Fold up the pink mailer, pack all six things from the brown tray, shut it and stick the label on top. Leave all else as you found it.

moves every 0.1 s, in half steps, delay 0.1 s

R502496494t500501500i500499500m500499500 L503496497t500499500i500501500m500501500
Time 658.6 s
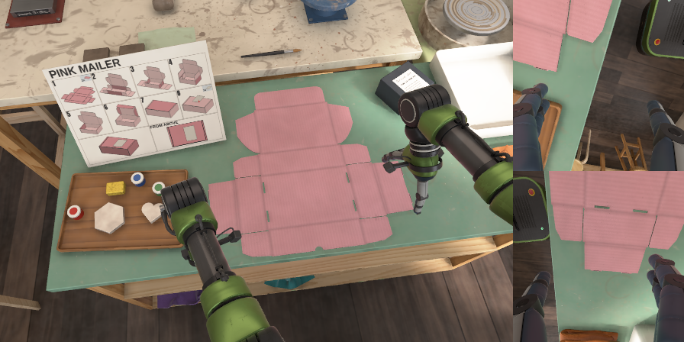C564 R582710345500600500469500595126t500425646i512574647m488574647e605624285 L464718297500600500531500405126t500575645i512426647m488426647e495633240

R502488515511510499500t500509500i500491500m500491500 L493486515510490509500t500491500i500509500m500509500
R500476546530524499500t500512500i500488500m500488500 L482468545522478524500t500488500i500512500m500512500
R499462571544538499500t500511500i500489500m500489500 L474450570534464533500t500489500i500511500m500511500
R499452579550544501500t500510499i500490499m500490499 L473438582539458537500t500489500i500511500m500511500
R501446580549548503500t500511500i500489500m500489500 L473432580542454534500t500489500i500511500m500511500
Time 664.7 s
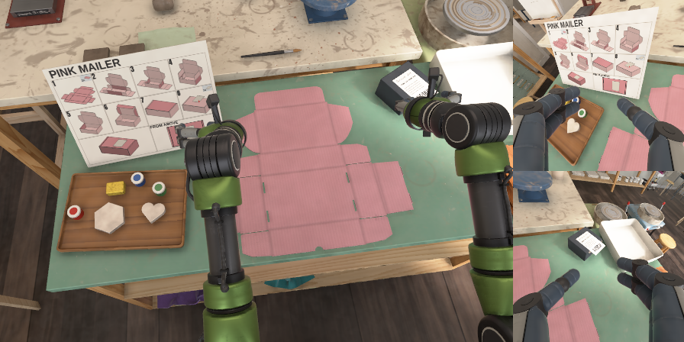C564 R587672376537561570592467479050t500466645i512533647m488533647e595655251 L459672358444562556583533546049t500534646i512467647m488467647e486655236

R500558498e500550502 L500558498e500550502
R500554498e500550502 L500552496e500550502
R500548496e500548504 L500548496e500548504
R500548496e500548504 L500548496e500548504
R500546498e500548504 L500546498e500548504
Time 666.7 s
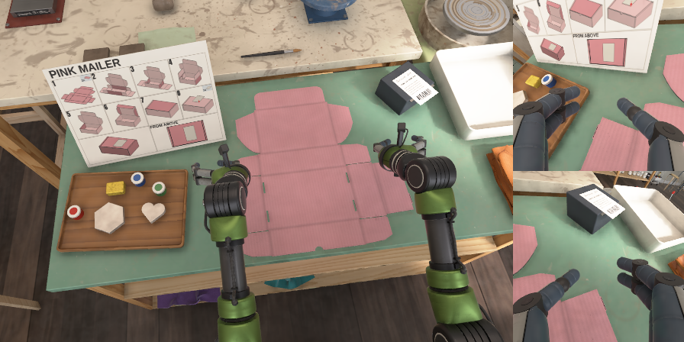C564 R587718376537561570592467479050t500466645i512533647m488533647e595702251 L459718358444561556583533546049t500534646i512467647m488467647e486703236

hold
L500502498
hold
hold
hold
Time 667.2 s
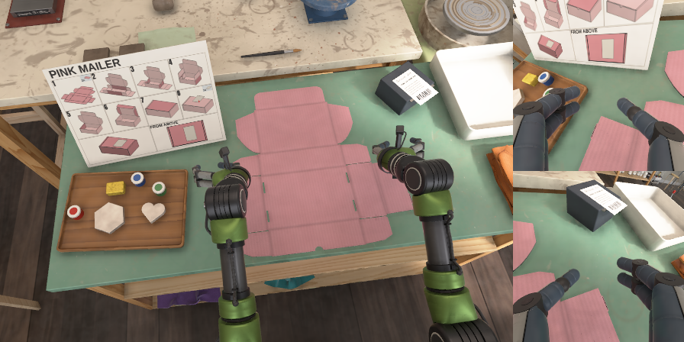C564 R587720376537561570592467479050t500466645i512533647m488533647e595705252 L459720358444561556583533546049t500534646i512467647m488467647e486705237

hold
E501495
E502480
E504464
E504461
hold
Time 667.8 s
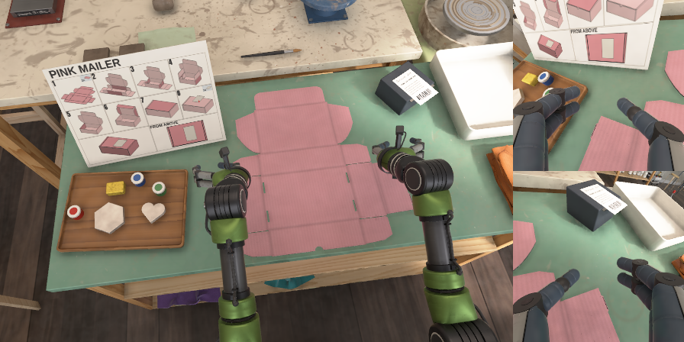C564 R587720376537561570592467479050t500466645i512533647m488533647e595705251 L459720358444562556583533546049t500534646i512467647m488467647e486705237

hold
hold
hold
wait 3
R503518496 L500518498
R503538496 L503538496
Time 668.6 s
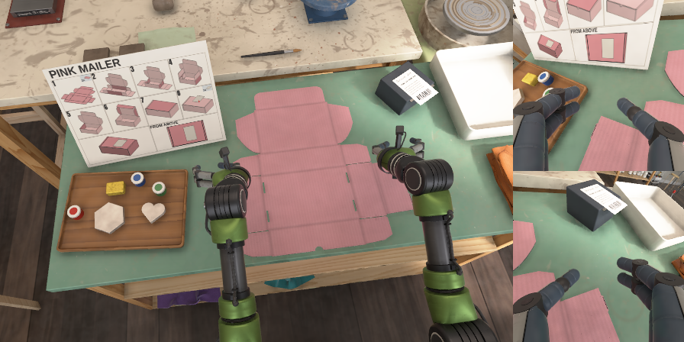C564 R587720376537561570592467479050t500466645i512533647m488533647e595705251 L459720358444562556583533546049t500534646i512467647m488467647e486705237

R503552494 L503552496
R503552494500502500500 L503554496
R503554494 L503554496500502500500
R501552494 L503552496
R501544496 L501542496
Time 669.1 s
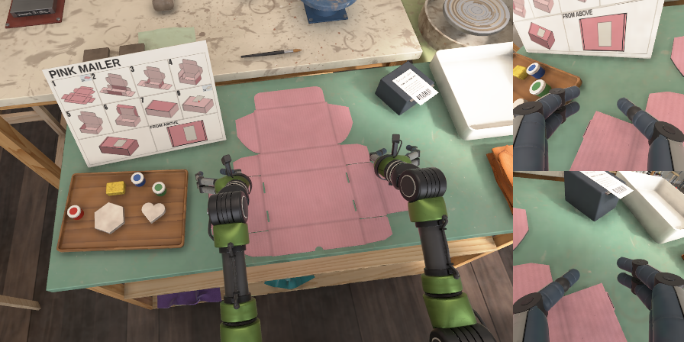C564 R588730376538561569592467479050t500466645i512533647m488533647e595706249 L460731358444562556583533546049t500534646i512467647m488467647e486706234

R501534494 L501534496
R502520488 L502518488
R503510478 L503508478
R505506464 L505506464500500500500
R507504450 L505504450
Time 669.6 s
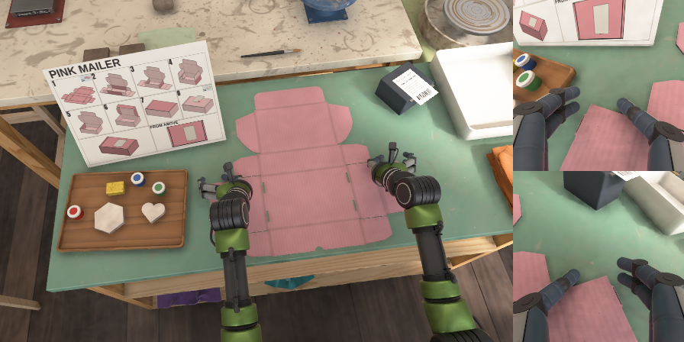C564 R588737374538561570592468478049t500467645i512533647m488533647e595707246 L460737357445561557583533545048t500533645i512467647m488467647e487707232

R509504435 L507504434
R511504421t500499501 L509504420
R510504411 L510504411
R511504405 L511504405t500502500
R511504405 L511504405
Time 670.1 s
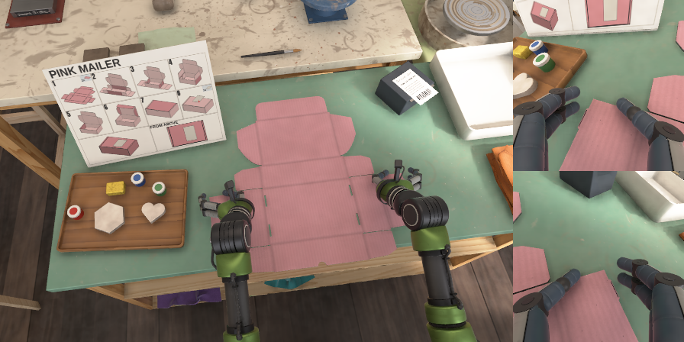C564 R590737360537561570592468478048t500467646i512533647m488533647e597713233 L462737343445561557583532546048t500533645i512467647m488467647e488713219

R512504409t500498500 L510504409
R511504421t500497500 L509504420
R508504437 L507504434
R505504460 L504504458t500502500
hold
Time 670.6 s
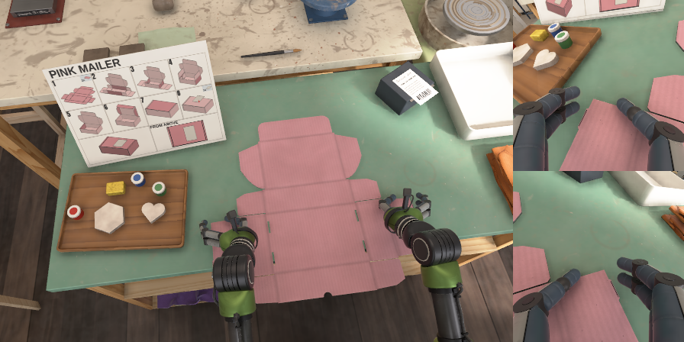C564 R592737342537561570592468478049t500467645i512533647m488533647e599717216 L464737325445561557583532546048t500533645i512467647m488467647e490717201

Lt500503501
hold
hold
R498474502497496504500t500497500 L518470486496502497500
R493446509494494511500 L541442477493506493500
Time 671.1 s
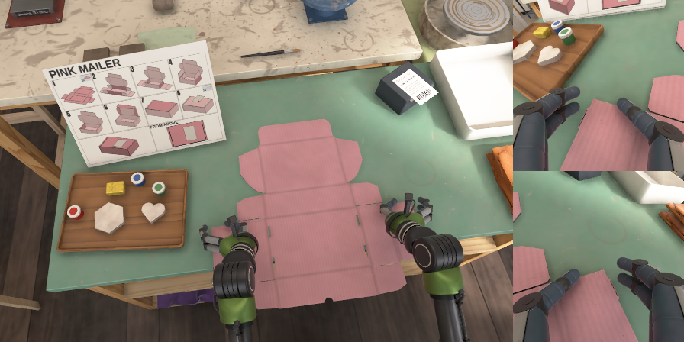C564 R592737340538561570592468478049t500467645i512533647m488533647e600717214 L464737322445561557583532546049t500533646i512467647m488467647e491717199

R485440524491488525500t500499500 L574438461489510488500t500501500
R477458537487482537500t500501500 L600462449484512484500t500499500
R472478545484478544500t500502500 L615486441482512481500t500498499
R471488549484478546500 L619492439483514480500
R471492551483478548500 L619496439483514480500
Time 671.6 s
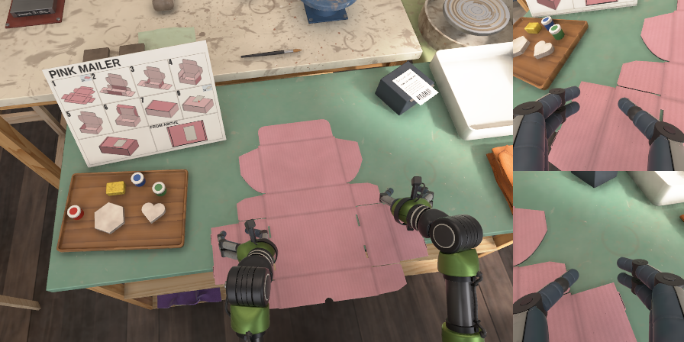C564 R588729346518572567598486490050t500465645i512533647m488533647e600715225 L481728314455571555589528537050t500535646i512467647m488467647e492717197

R471494551483478548500 L619496437483516480500
R471494551485476549500 L621496440481516479500
R471494549485476549500 L621494440481516479500
R471494549485478549500 L621496440481514479500
R469494550483478548500 L617502439483514480500
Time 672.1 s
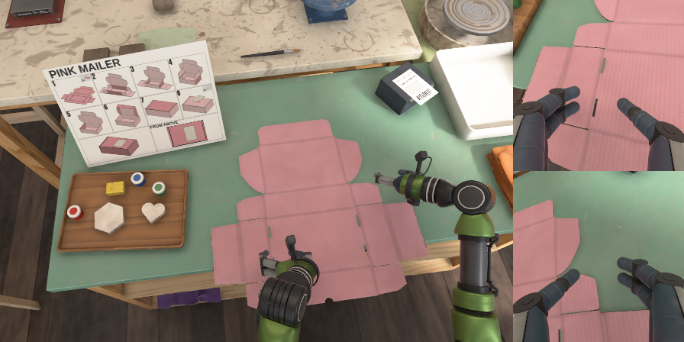C564 R580728358478579557597522507050t500466645i512533647m488533647e604709243 L508728301472583549596518523049t500534645i512467647m488467647e493717194

R469494550483478548500 L600530449484512482500
R469494550484478546500 L574556459488510484500
R470500546486480543500 L544560476
R470504544488482541500 L520546487
R471512538490486533500 L505536495
